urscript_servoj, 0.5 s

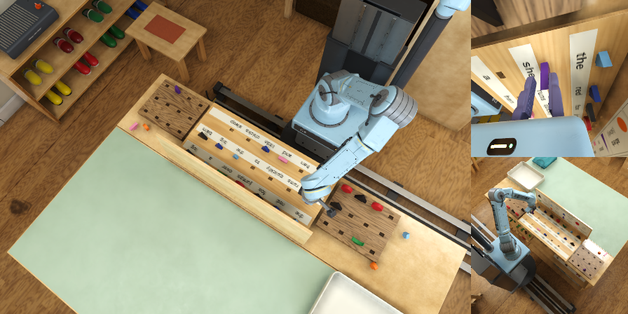R joints -55 38 -51 119 29 52 53, 474 131 42, -1 0 -100, 100 1 -1, 22. Torso joints 390. Base. Camera 863 173 1342, -27 -26 -93, -57 82 -6
servoj([-0.9607, 0.6615, -0.8869, 2.0684, 0.5100, 0.9049, 0.9205])
rq_move(177)
set_torso([0.390])
set_base([0.000, 0.000, 0.0000])

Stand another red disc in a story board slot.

servoj([-1.2152, 0.5830, -0.9814, 2.0507, 0.3818, 1.0053, 1.1438])
set_base([0.000, 0.000, 0.0001])
